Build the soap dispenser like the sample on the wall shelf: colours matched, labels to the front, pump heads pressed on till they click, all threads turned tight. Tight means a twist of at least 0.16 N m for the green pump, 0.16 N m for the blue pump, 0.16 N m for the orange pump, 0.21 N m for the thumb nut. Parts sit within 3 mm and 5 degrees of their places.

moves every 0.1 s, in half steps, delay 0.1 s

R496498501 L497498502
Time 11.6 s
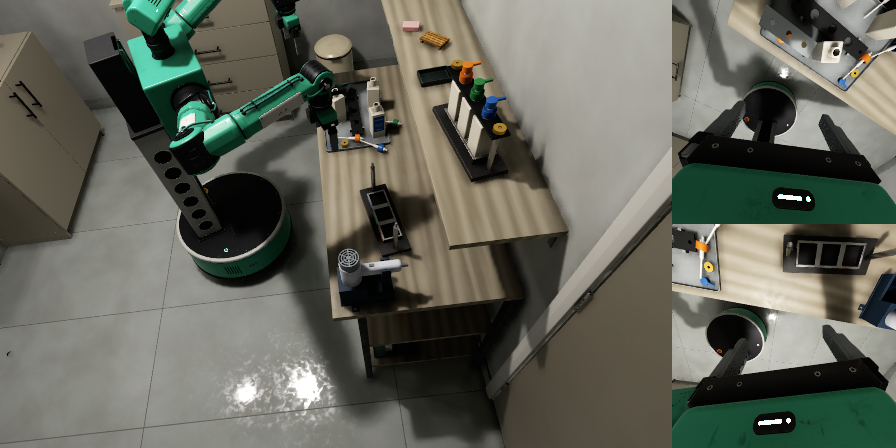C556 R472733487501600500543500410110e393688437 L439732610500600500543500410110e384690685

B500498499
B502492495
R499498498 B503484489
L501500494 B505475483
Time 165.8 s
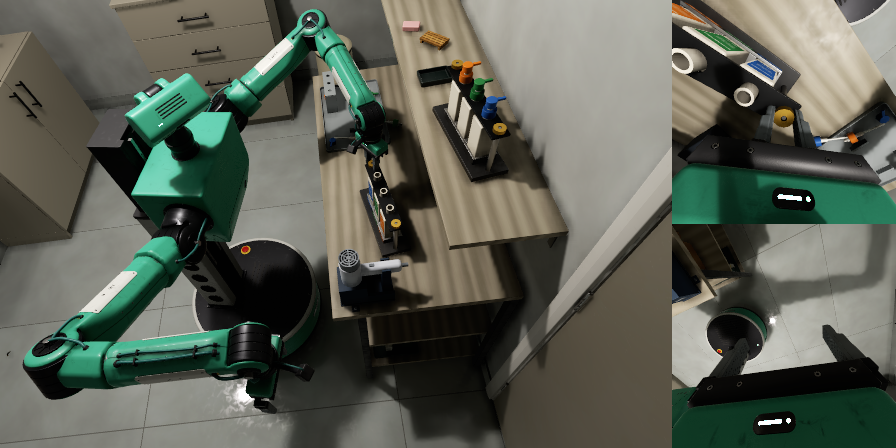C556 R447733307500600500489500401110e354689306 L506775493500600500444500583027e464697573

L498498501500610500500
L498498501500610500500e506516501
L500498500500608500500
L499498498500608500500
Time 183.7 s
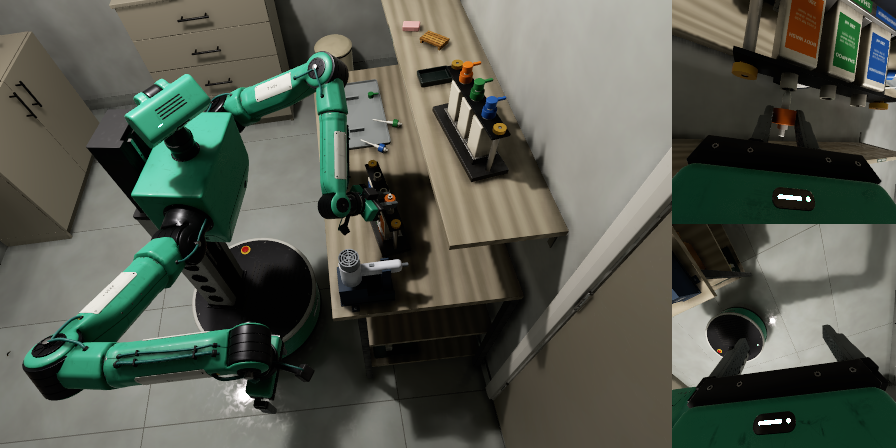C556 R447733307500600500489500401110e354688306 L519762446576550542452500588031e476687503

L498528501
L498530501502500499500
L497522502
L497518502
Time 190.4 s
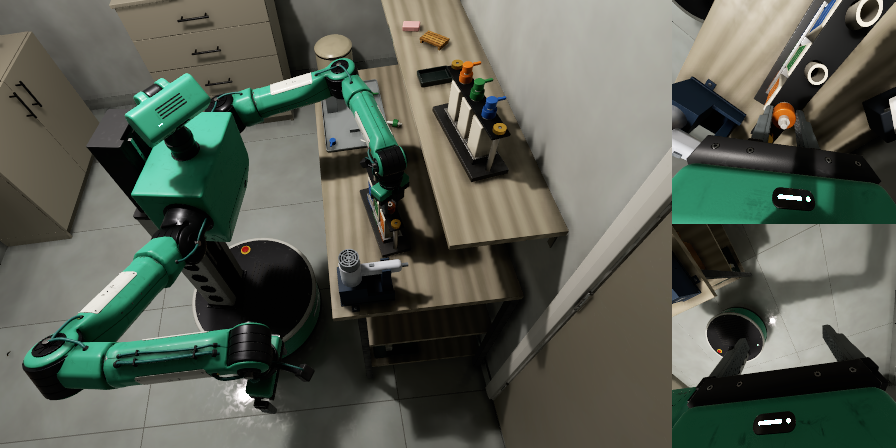C556 R447733307500600500489500401110e354688306 L517773446500600501585499553032e485715533

L496500501498610504500
L496500501498610504500
L496500501498608501500
L497500502498608501500
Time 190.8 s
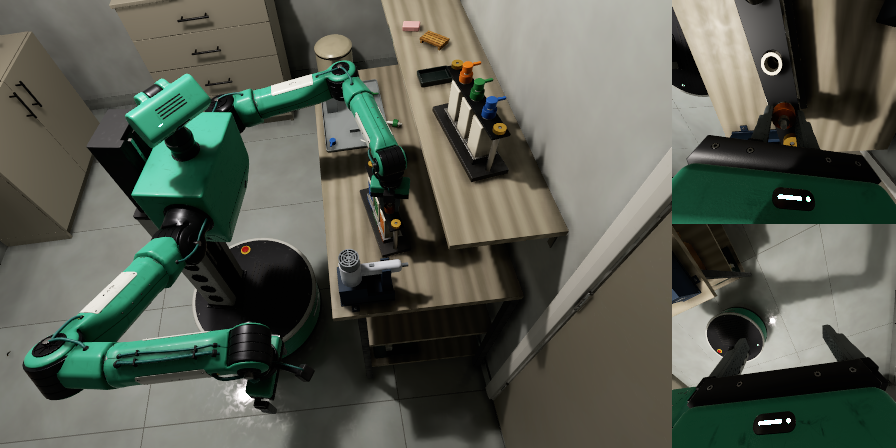C556 R447733307500600500489500401110e354689306 L517773446500600500596500474032e486718533

L498500501500608503500
L498500501500608503500e501504494
L496500501500608500500
L497500502500608500500
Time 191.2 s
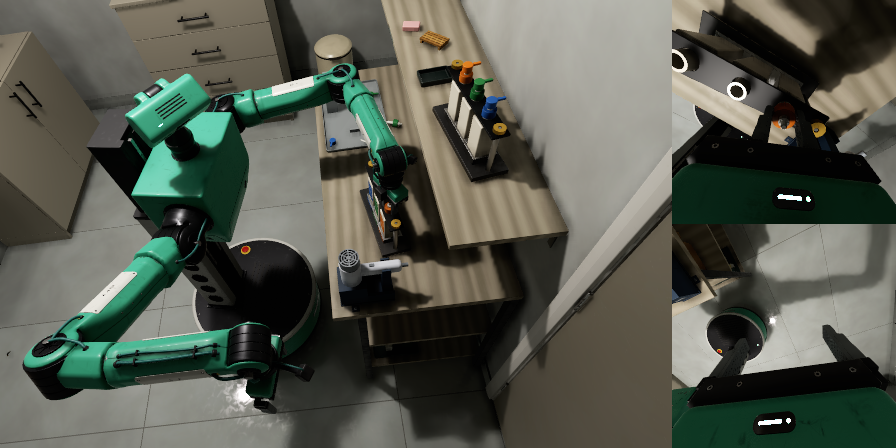C556 R447733307500600500489500401110e354689306 L517773446499600500555501416032e486719533

L498500501498608501500
L498500501498608501500
L497500502498608501500
L497500502497608500500
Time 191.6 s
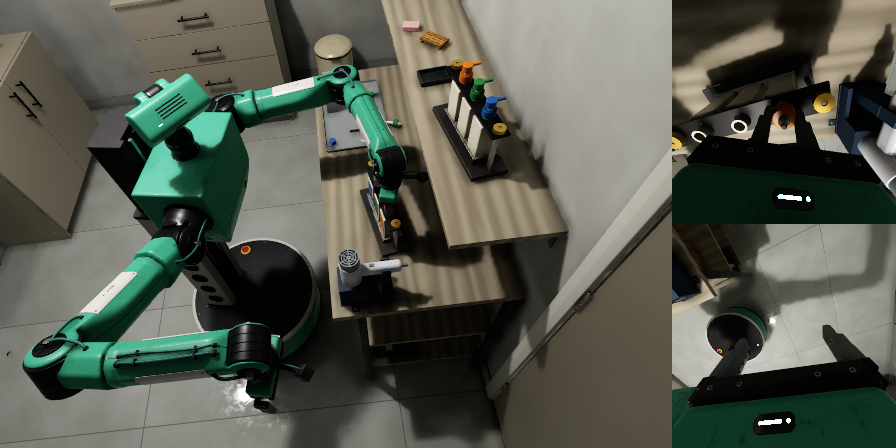C556 R447733307500600500489500401110e354689306 L517773446500600501467501406032e486721532

L498500501497600500500
L498500501498562501500
hold
L496500501498504501500
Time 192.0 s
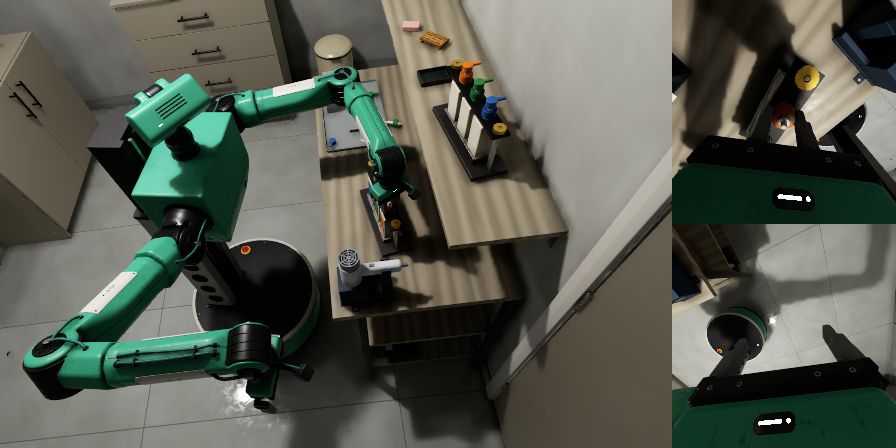C556 R447733307500600500489500401110e354689306 L518773446500600501415501447032e486723533

hold
hold
L497500502498500501511
hold
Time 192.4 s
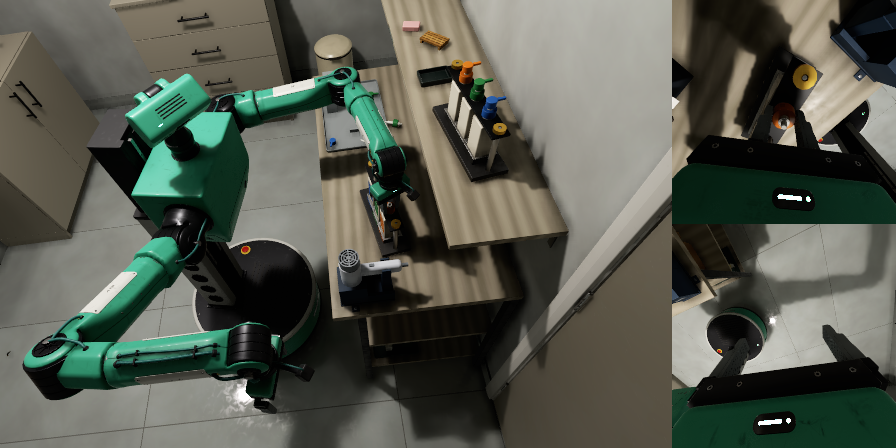C556 R447733307500600500489500401110e354689306 L517773446500600501414501449032e486723533

hold
hold
L500496503500492500500
L498498501500454500500e499490498
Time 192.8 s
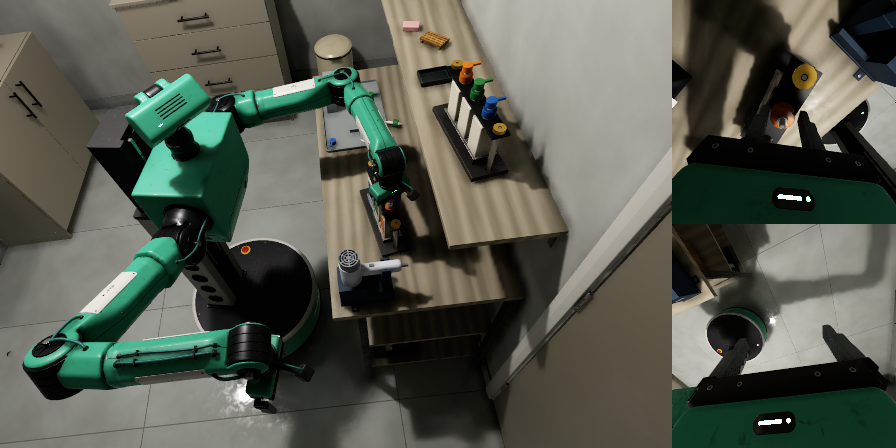C556 R447733307500600500489500401110e354689306 L517773446500600500414500449043e486723533

L498498501500412500500
L498498501500394500500
L498498504501392502500
L498498504501390502500
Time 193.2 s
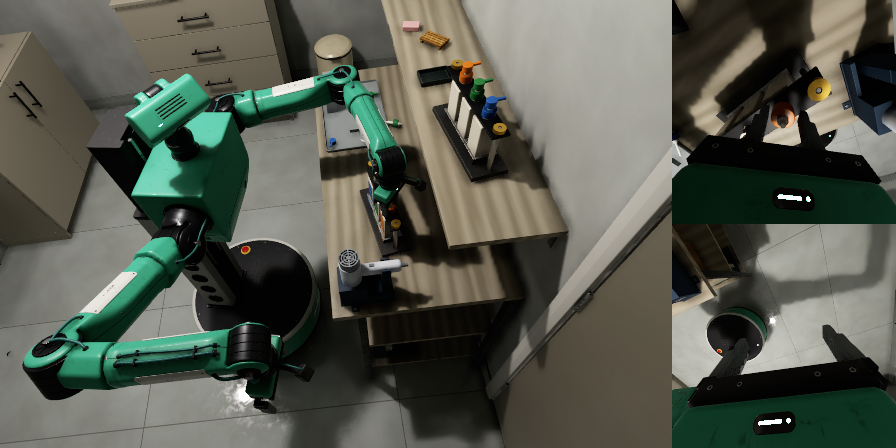C556 R447733307500600500489500401110e354689306 L517773445500600500453500412043e486721533

L498498501502392499500
L498498501502392499500
L500498503500392500500
L500498503500390500500
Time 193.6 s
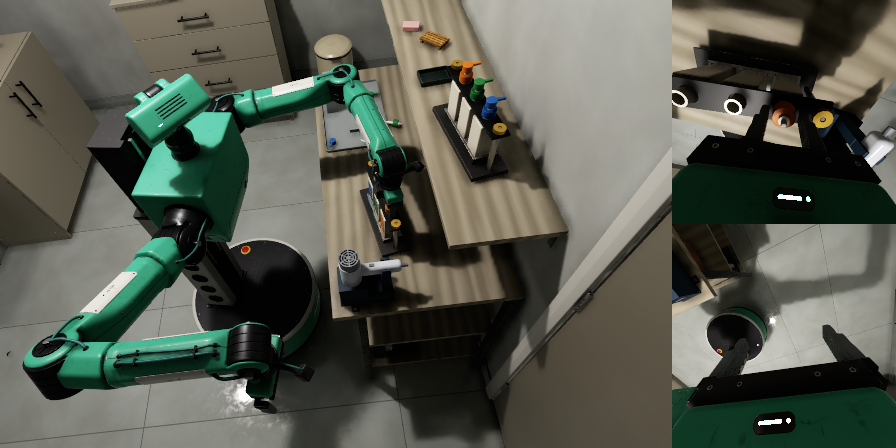C556 R447733307500600500489500401110e354689306 L517773445499600501533501405043e486720532

L497498502502394499500
L497498502502392499500e499488496
L498498501500392500500
L500498503500394500500
